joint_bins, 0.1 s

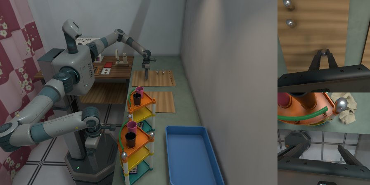R joints 83 96 -72 116 95 -99 21, 384 -579 256, 0 0 -100, 0 -100 0, 128. L joints 98 75 -122 101 87 -65 40, 503 539 47, 0 0 -100, 23 -97 0, 26. Torso joints 752. Base. Camera 668 -1091 1031, -12 80 -59, 99 14 -2

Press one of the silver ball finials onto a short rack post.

128 128 128 128 128 128 128 255 135 124 127 134 130 123 136 0 128 128 128 128
